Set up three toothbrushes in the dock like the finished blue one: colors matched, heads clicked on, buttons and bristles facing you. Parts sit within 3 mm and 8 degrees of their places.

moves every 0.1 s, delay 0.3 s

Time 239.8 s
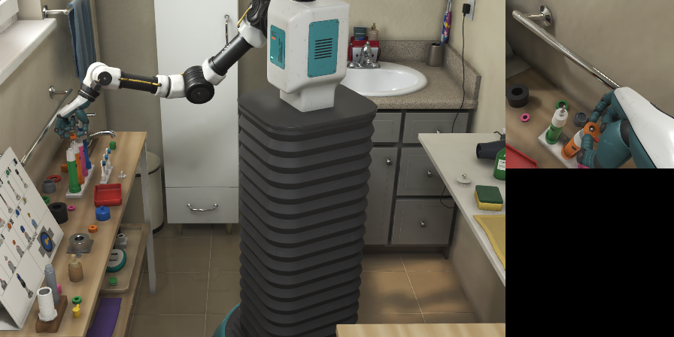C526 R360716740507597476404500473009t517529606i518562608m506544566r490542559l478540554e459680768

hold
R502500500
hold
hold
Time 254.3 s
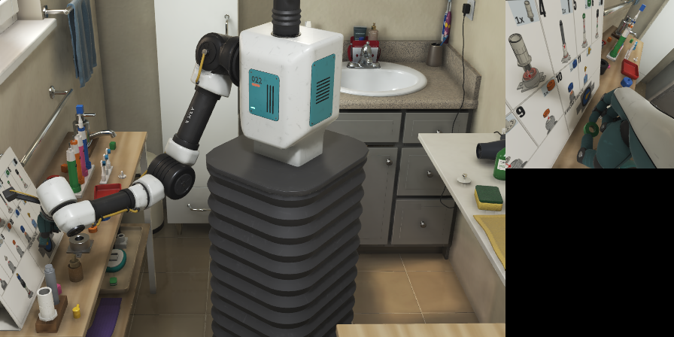C526 R371728609474597497486500599009t517529607i518563608m506544566r490542559l478541553e451693632

R501499502499500500500 B492490447
B490488438
B489487431
B489487430
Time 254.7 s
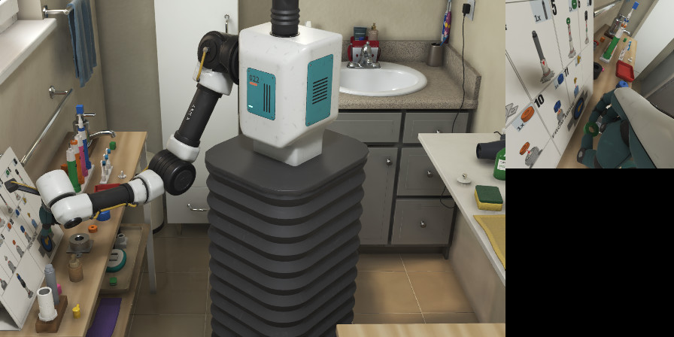C526 R369728628474597499497500600009t517529607i518563608m506544566r490542559l479540554e451693644

B489487432
B490488439
B492490447
B494493460
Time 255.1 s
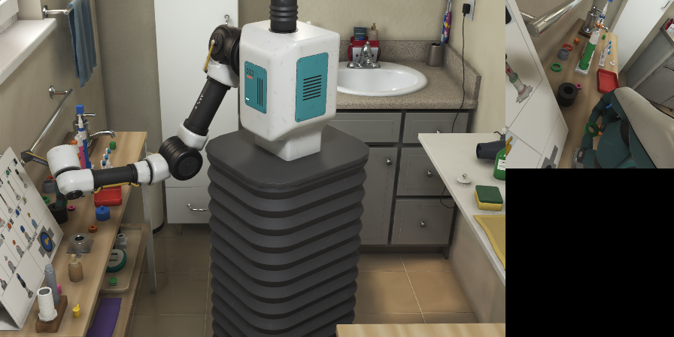C526 R372728662474597503515501599009t517529607i518563608m506544566r490542559l479540554e454693660

R501498499 B496495476
hold
hold
hold
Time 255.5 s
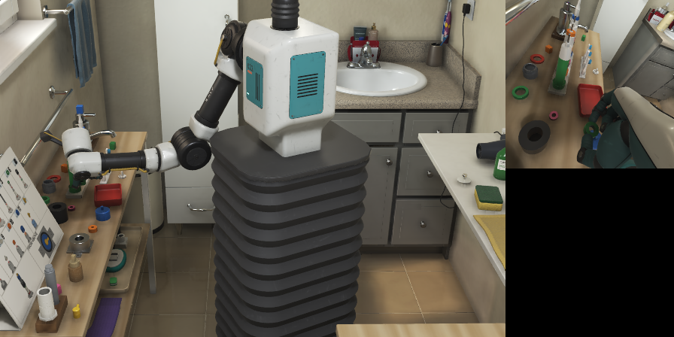C526 R378728688475597507529501596009t517529607i518563608m506544566r490542559l479540554e460693675

hold
hold
hold
hold
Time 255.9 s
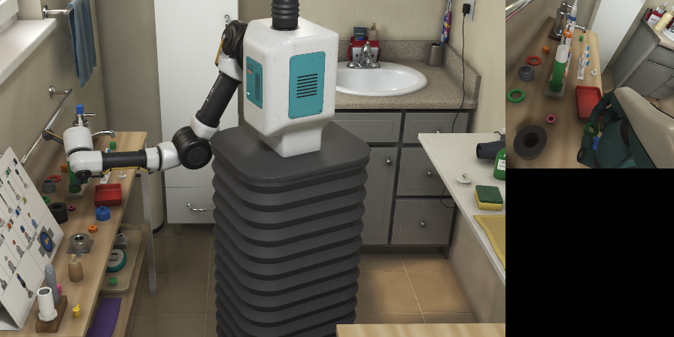C526 R378728688475597507529500596009t517529607i518563608m506544566r490542559l479540554e461693677

R501498499
hold
hold
R497494509500501500500
R492489520500502500500
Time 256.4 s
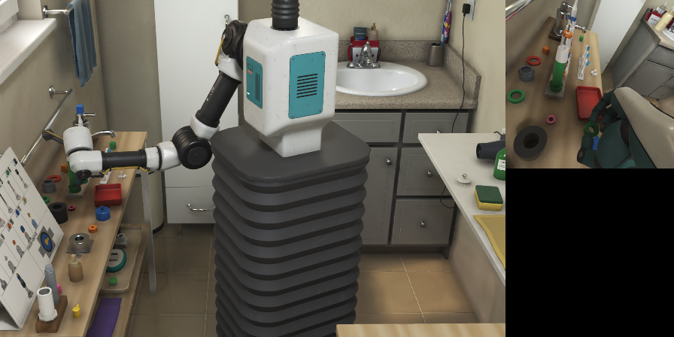C526 R378728689475597507529500596009t517529607i518563608m506544566r490542559l479540554e461693677

R488485530500503500500
R486482536500504500500
R484480540500504500500
R484480540500504500500
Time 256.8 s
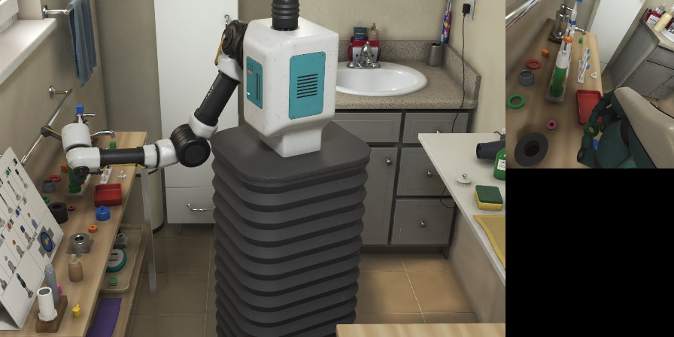C526 R376725694475597508531500595009t517529607i518563608m506544566r490542559l479540554e457691682

R484480540501504500500
R485480538501504500500
R488483531500503500500
R491486524500502501500
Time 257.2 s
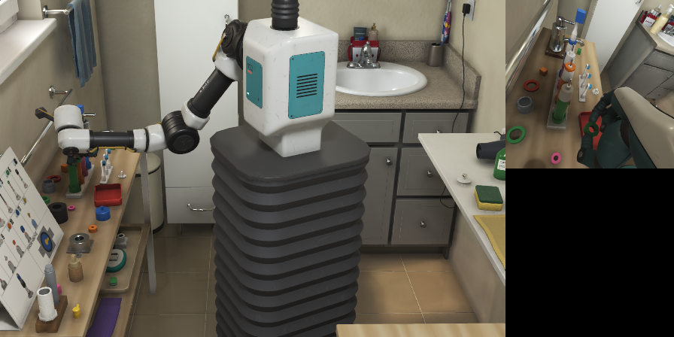C526 R369719709476597509536501593009t517529607i518563608m506544566r490542559l479540554e451686691

R495491513
R500496504500501500500
hold
hold
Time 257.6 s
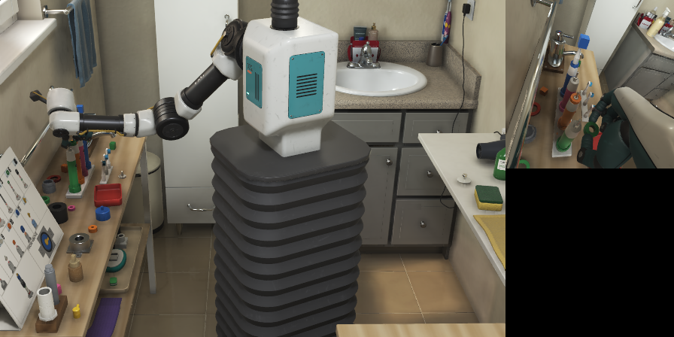C526 R363712724476597510541500591009t517529607i518563608m506544566r490542559l479540554e444679698

hold
hold
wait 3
R496500502
R491501505
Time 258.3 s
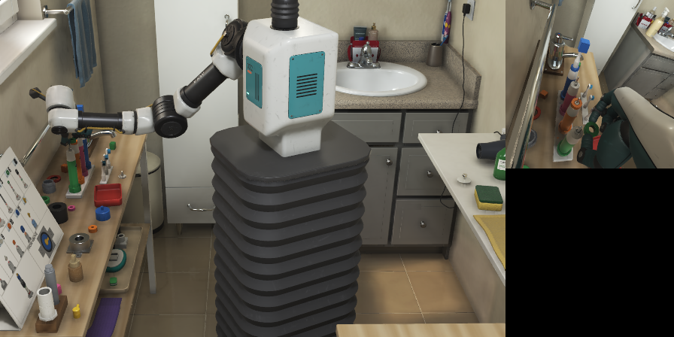C526 R363712725476597510541500591009t517529607i518563608m506544566r490542559l479540554e444679698

R493500504
R498499502501500499500
R500500500
R501503499
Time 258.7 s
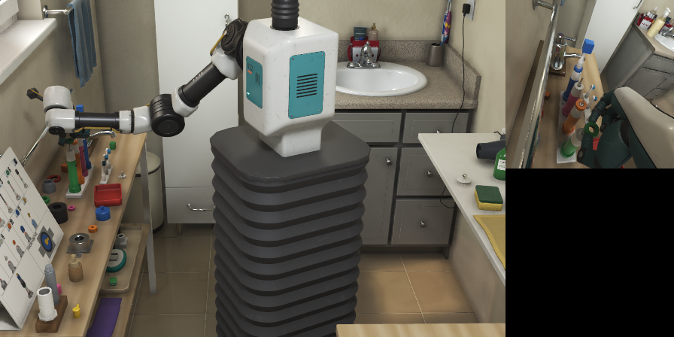C526 R360713726477597510541500591009t517529607i518563608m506544566r490542559l479540554e441677697

R502506499500500501500
R502507500
R502508500
R501508499
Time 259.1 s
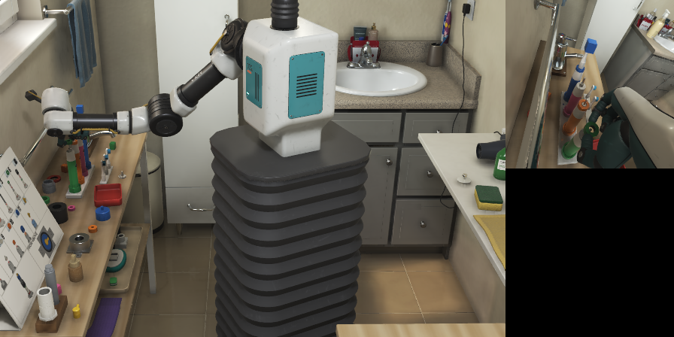C526 R360715726477597511541499591009t517529607i518563608m506544566r490542559l479540554e441677696

R502509499
R501507499
R502504500
hold
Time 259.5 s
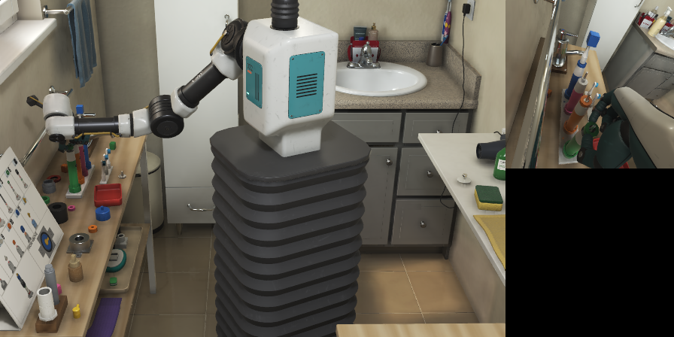C526 R360719727477597511541500591009t517529607i518563608m506544566r490542559l479540554e441678695

hold
hold
Rt500501499i500498499
R501499499t500500501i500499500
Rt500498500i500502500
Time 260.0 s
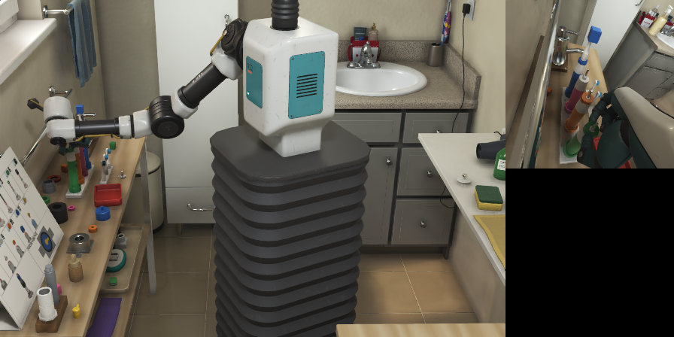C526 R360720727477597511541500591009t517529606i518563608m506544566r490542559l479540554e442678695

Rt500495501i500504500
Rt499493500i499508500m500500502r500500502l500500501
Rt499495500m500500505r500499504l500499503
Rt499498499m500500506r500499504l500499504
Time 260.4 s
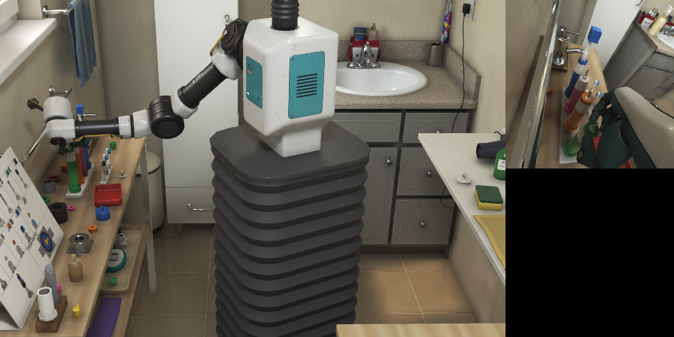C526 R360721727477597511541500591012t517527607i518565608m506544566r490542559l479540554e442678695

Ri499501500m500500505r500498503l500499504
R503491499t500501500m500500503r500499503l501499502
R505480498m500500502r500500502l501500502
R510480491500495500500r500500502
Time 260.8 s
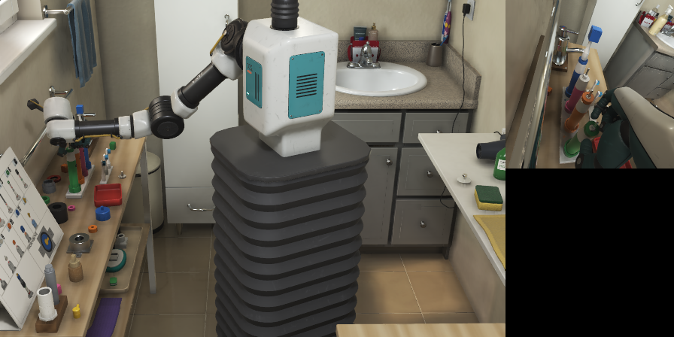C526 R360721727477597511541500591020t516523606i517571608m506543572r490541563l478539558e442678695

R515495479500487500500
R518512470500480500500
R517525466500475500500
R513534469500473500500
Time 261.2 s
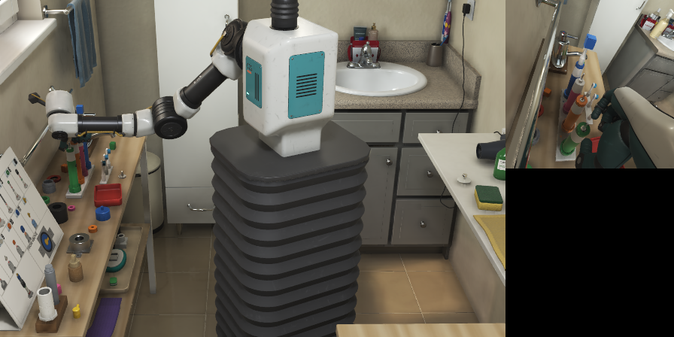C526 R363716722476597509533500594019t517523607i517571608m506543574r490540566l479539560e447681698

R508541472499472500500
R502544479499473500500
R497547485500473500500
R494542491500476501500
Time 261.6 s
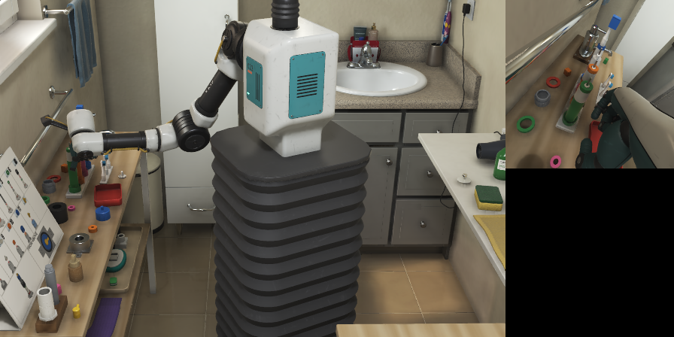C526 R368727710475597500500500600019t517523607i517571608m506543574r490540566l479539560e458689698

R493534494499481501500
R495522498499488501500
R497509499
R500501500500499500500
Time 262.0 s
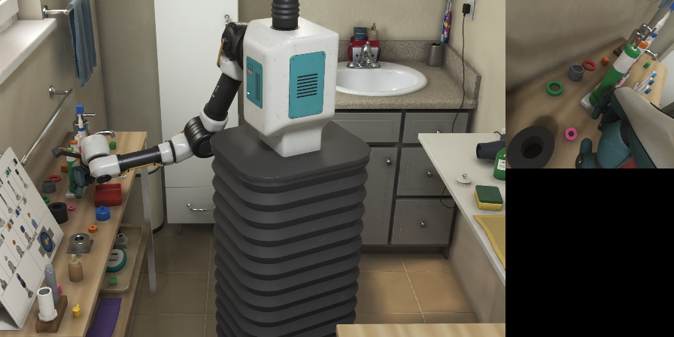C526 R367748704477597490461500592019t517523607i517571608m506543574r490540566l479539560e468694697

hold
hold
R496506499
R492515497501500501500
R492518496
